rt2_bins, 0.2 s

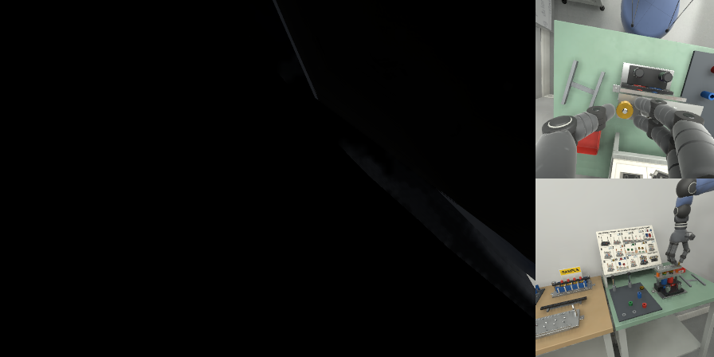R 563 -359 1024, 0 0 -100, 26 97 0, 29, tips 0 -26 176, 15 25 178, -15 25 178. Camera 284 -696 1435, 57 63 -53, 73 -68 -2

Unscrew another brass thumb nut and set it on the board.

0 128 128 126 128 128 55 207 128 128 128 128 128 128 128 128 128
